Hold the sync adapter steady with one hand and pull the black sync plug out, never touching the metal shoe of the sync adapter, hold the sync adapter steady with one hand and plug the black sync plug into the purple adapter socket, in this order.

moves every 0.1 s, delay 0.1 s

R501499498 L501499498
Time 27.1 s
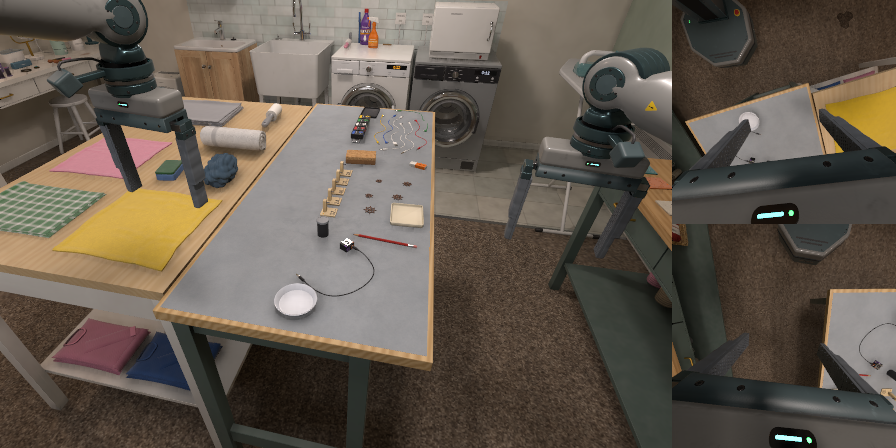C536 R592601372500600500407500536128e624549295 L429583384500600500407500536128e379500316

R501501498 L500501498
R500507498e497509502 L500507498e503508503
R500516499e497518502 L500515499e503517503
R500525499e498526502 L501524499e503525504
R501530499e498529502 L501529499e502528504
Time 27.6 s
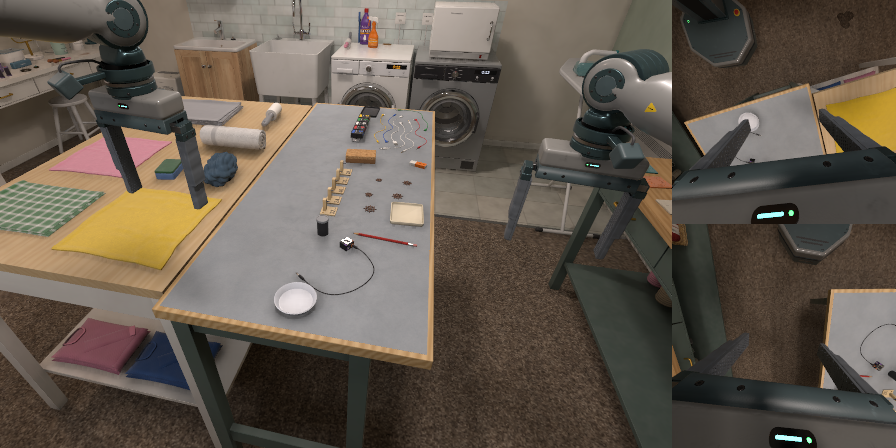C536 R592601372500600500407500536128e624549295 L429584384500600500407500536128e379500316

R501530499e499530501 L501530499e502528504
R501528498e498528501 L500527498e502527503
R500525498e498527502 L501525498e503526503
R500524498e498527502 L501524498e503526503
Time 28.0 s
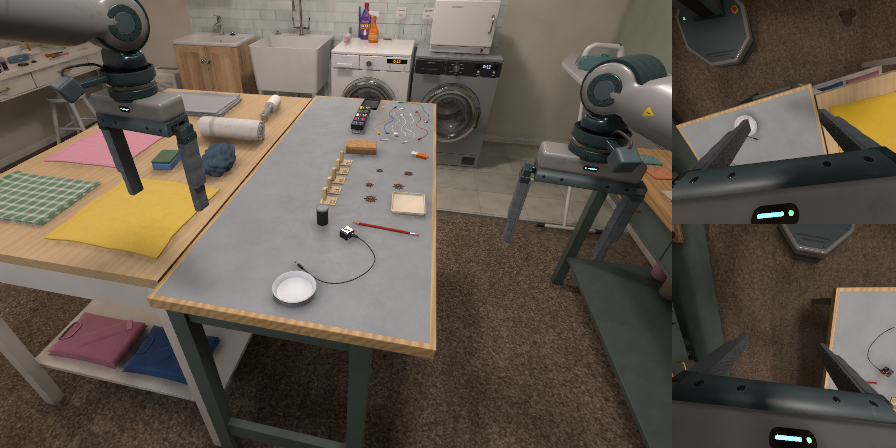C536 R592602373500600500407500536128e624550295 L429585384500600500407500536128e379500317

R500524498e498527502 L501524498e503526503
R500524499e498526502 L501523499e503526503
R501520499e497524502 L500520499e503525502
R501512499e497517502 L500512498e503518501
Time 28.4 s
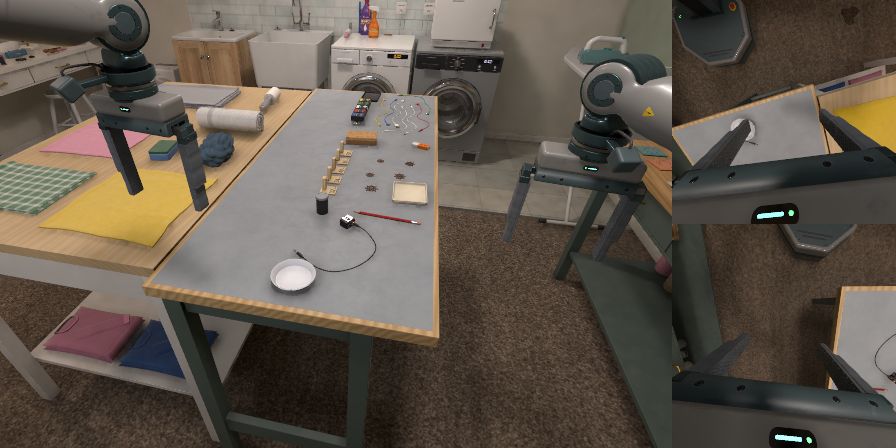C536 R592602372500600500407500536128e624550295 L429585384500600500407500536128e379500317

hold
R500500498
hold
hold
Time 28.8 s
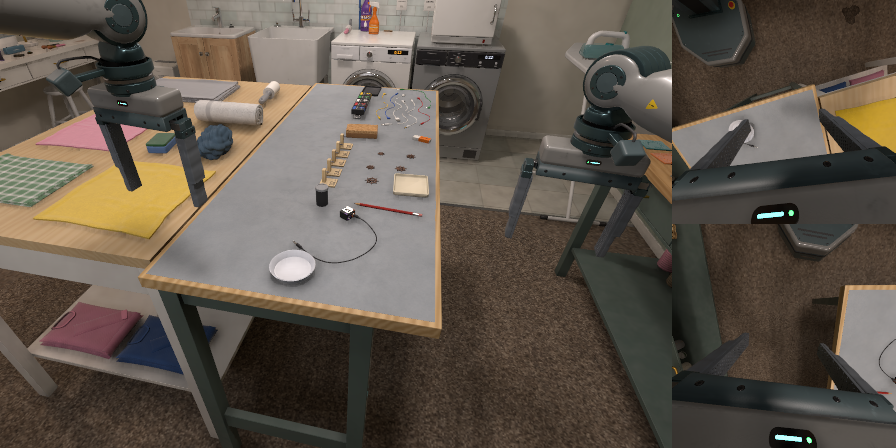C536 R592600373500600500407500536128e623549295 L429583384500600500407500536128e379499316

hold
hold
R495500503501503501500 L499500498504502498500
R489499507503506503500 L497501497507504496500
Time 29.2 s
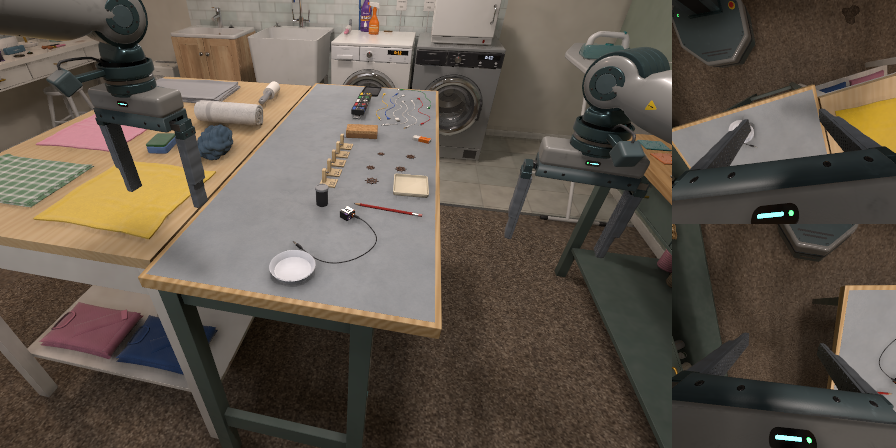C536 R592600373500600500407500536128e623549295 L429583384500600500407500536128e379499316

R481499513504511505500 L494502496512507493500
R475499517506514506500 L492503496516509491500
R471500520506516507500 L493503496518510490500
R470500521506516508500 L494503497518510491500
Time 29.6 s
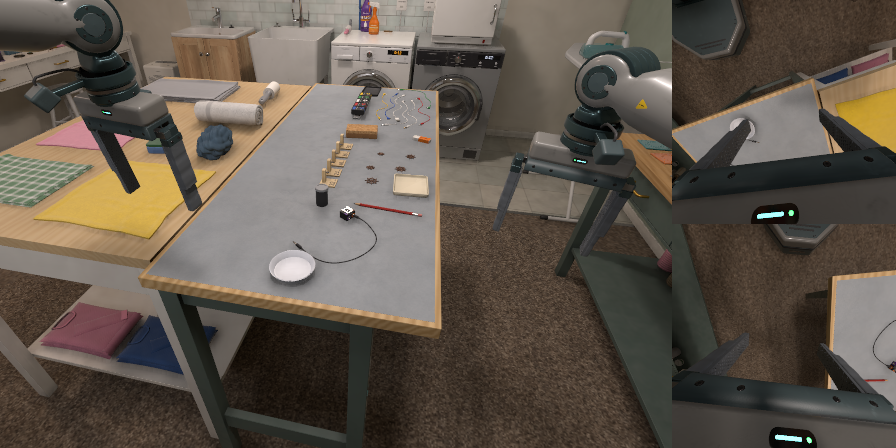C536 R586601377495600504411494546128e621550297 L427584384507599511410502543128e369506310

R472501521506516509500 L496503497518510492500
R475502519505515508500 L497503498518510493500
R479501516504513507500 L497503498516509495500e470578486
R483500512503510506500 L498502498513507496500e481581496
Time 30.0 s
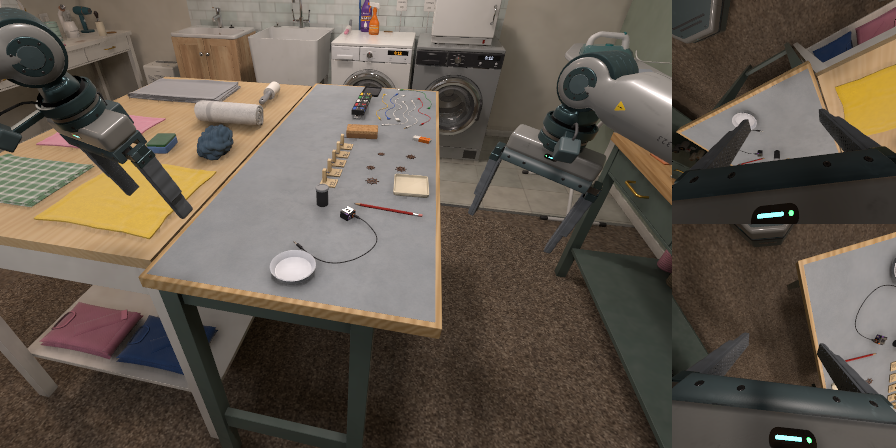C536 R577601384488599511423483561128e618552299 L425586383520593531416500554128e353526300

R486500510503508505500 L501501499510506498500
R488501508503507505500 L503501500509506499500
R488500508503507505500 L502501499509505499500e516603522
R484501511503510506500 L499505499511506499500e520599514
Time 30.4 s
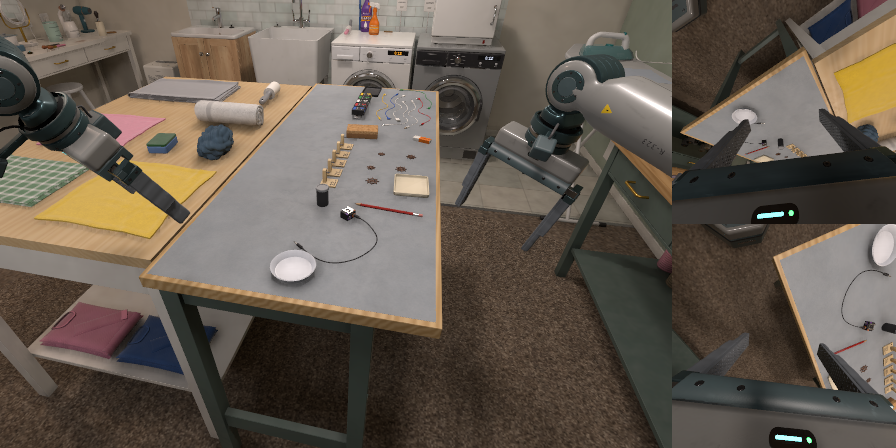C536 R571601389483597516431477569128e616554301 L425586384527587542420495560128e349556301

R478501515503513508500 L499505500515508499500
R475501517503515510500 L501506503518510501500
R475502518503516511500 L505507505519511503500
R475503518503516512500 L511507509518512506500
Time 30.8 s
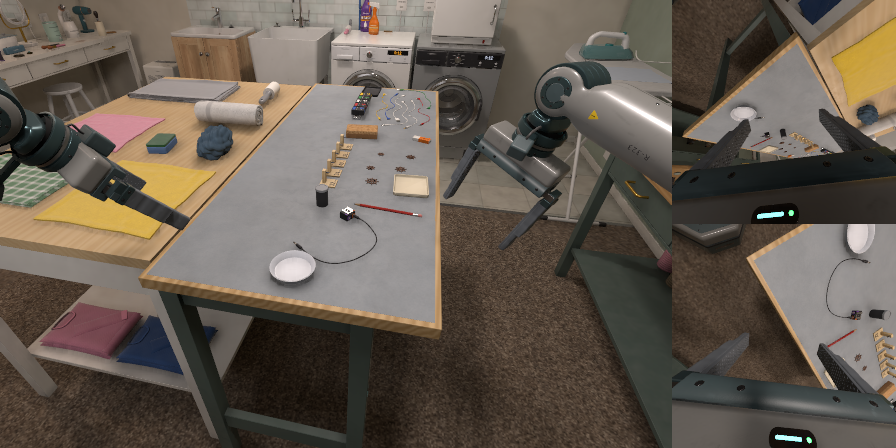C536 R564602394478595522444469577128e614556302 L426588384533578553426486566128e356588303

R475504519503516512500 L517508513517512509500
R476504518503515512500 L523509517514513512500
R476503518502515512500 L527510519511513515500e506493517
R476504516502514512500 L530509521508513516500e509485527
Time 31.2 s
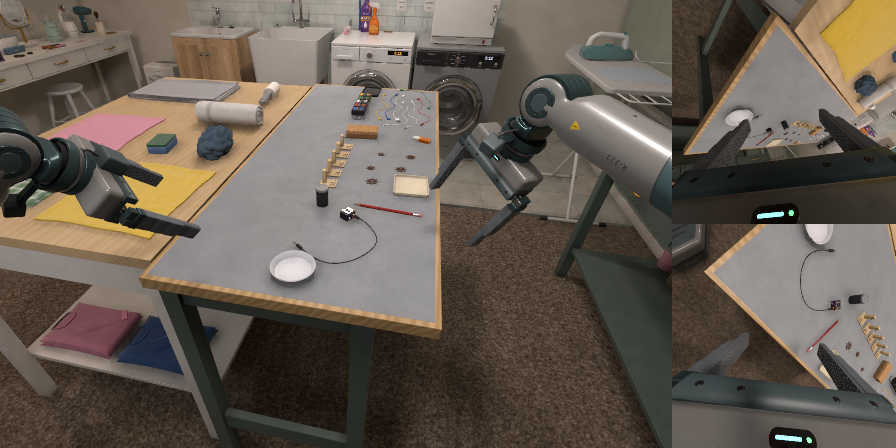C536 R556604401470591530464460584128e610560304 L431591389534570563439466572128e358596302

R478504516502514512500 L531510521505512517500e513481534
R480503515502513512500 L530509521503511517500e518482538
R481503513501512512500 L529509520501510517500e527491542
R481503512501511512500 L530509520499510516500
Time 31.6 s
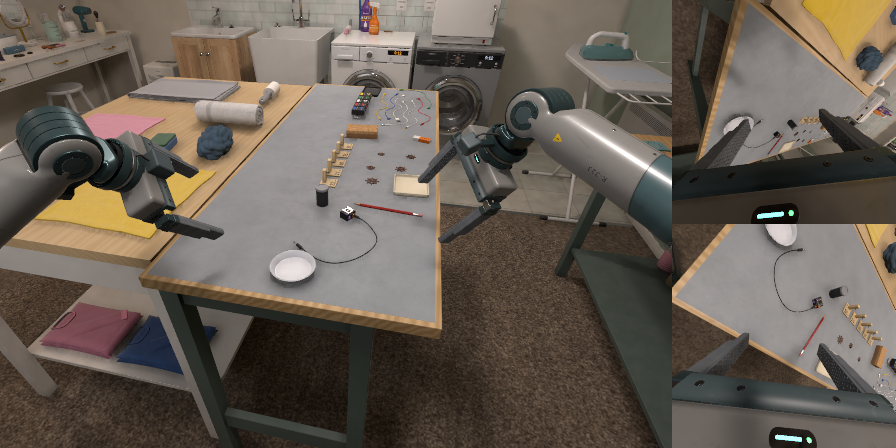C536 R548605406463585537484455588128e608565305 L441595397529572563458451576128e362590312

R481505513500512512500 L532509522497510517500
R480506514500513513489 L535510523496511519489
R480506515500513514500 L537510524495512520500
R480506515500513515486 L537509524494512520478
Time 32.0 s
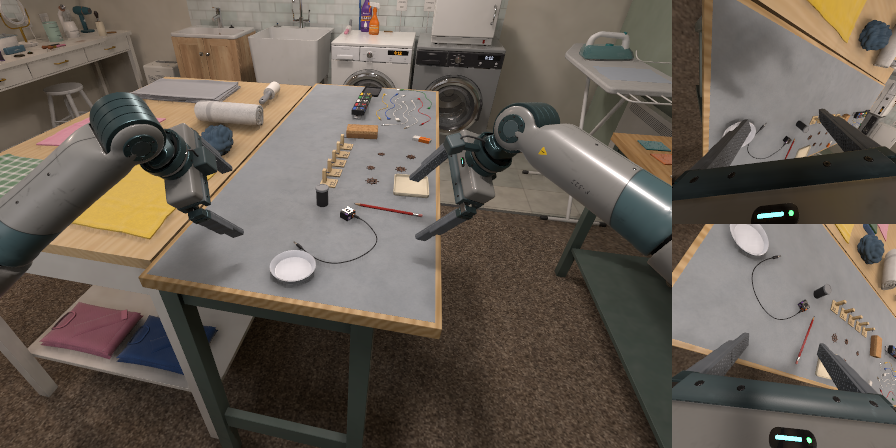C536 R541607411457580542503455589120e605569306 L451599404522579558478446582128e376591328

R480506514500513515500 L537509523493512519500e556491543
R480506513499513515489 L537509523493512519489e552482539
R480507513499512516500 L536510523493513518500e549475535
R481507513499512516489 L536510523492513518489e549472532
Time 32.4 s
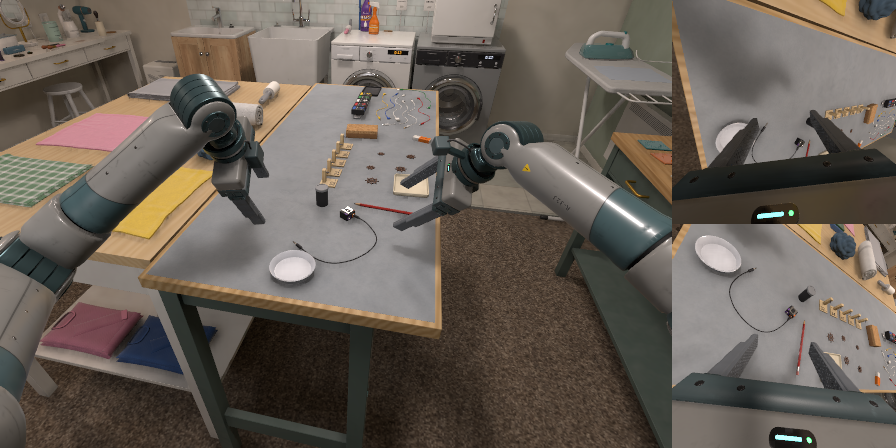C536 R534610417451572549525458587095e601575307 L464603413510587548503451587095e395588343

R482508512499511516500 L535510523492513517500e552475529
R482508512499511516489 L536510523491513517489e559478527
R483508512498511517500 L536511523491514516500
R483508512498511517489 L537512523491515516489
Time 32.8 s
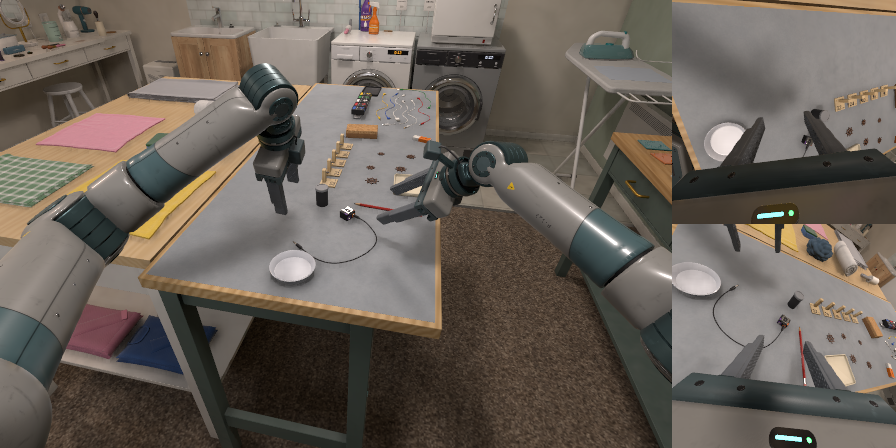C536 R528613422445563554544466583073e597582307 L476607421498592538526464589073e412579353

R484509511497510517500 L536513524491515515500
R484509510497509517500 L537514525491516515500
R484510510497509517500 L537515525492516514500
R485510509497509517500 L537516524493517513500
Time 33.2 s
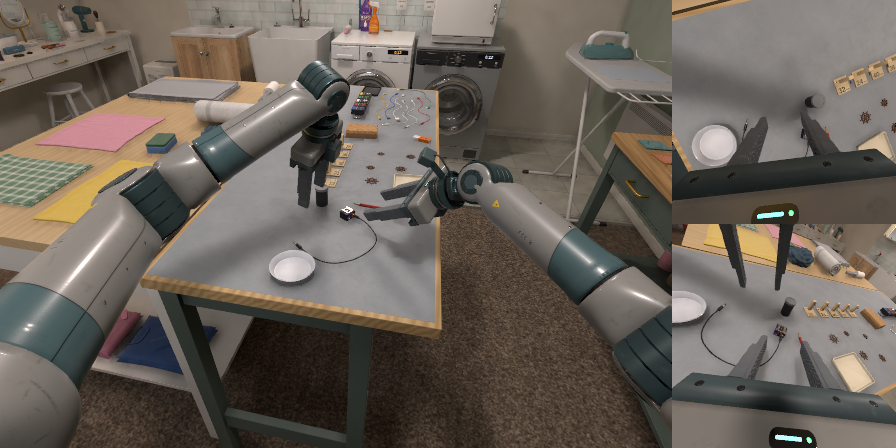C536 R522616426440554559559480578062e592589306 L488611430486595528547482586062e434572359

R488508508498508515500 L532515521495516511500
R490507505498506512500 L526513517496514508500
R494504504499504509500 L519511512498510506500
R494503502499503507500 L514508508499508503500
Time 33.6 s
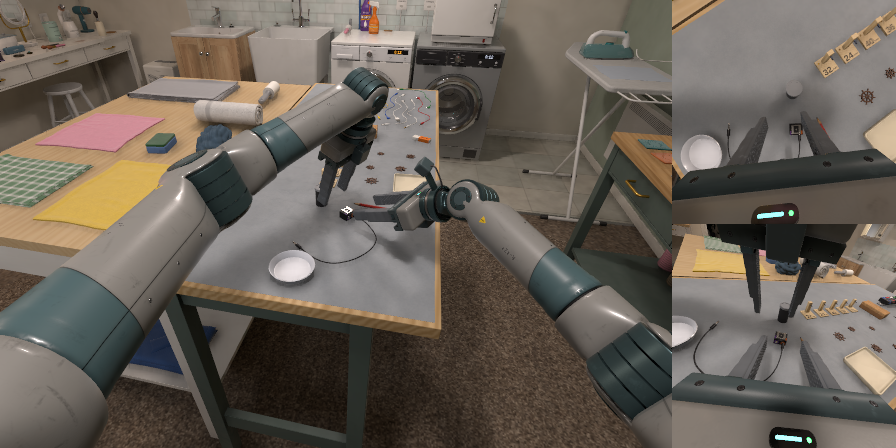C536 R517620429437545563568494573062e587595306 L499617438477595523564497577062e457566360

R496501501500502505500 L509506505500505502500
R498500500500501503500 L505504503500504501500
R499500499 L503502501
hold
